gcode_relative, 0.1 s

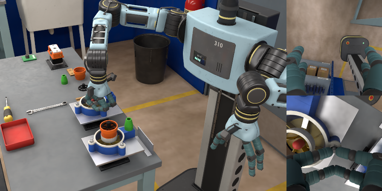R 477 -204 941, 0 0 -100, -23 97 0, 3, tips 19 -10 108, 19 10 108, -19 5 107, -19 -4 107. L 372 333 1046, 0 0 -100, 0 -100 0, 112, tips 19 66 131, 19 -66 131, -19 -66 131, -19 66 131. Base. Camera 1029 686 1682, -55 -64 -54, -77 64 3

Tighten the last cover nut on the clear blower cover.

T1 G91 G1 X0.0 Y0.0 Z0.0 A0.0 B0.0 C0.0 S0.0
T1 M100 (thumb) 0.0 -7.0 5.0
T1 M100 (index) 0.0 9.5 7.5
T1 M100 (middle) 0.0 9.0 7.6
T1 M100 (ring) 0.0 -8.6 7.6
